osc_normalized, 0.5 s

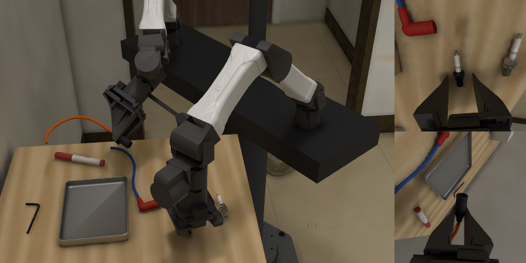R 515 115 126, 87 6 -49, 45 31 84, 18. L 503 350 26, 3 -1 -100, -94 33 -3, 48. Camera 1035 1066 901, -51 -64 -58, -77 63 -2

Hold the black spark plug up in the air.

[0.000, 0.000, 0.000, 0.000, 0.000, 0.000, 0.77, 0.002, -0.003, -0.084, 0.002, 0.008, 0.009, -0.27]
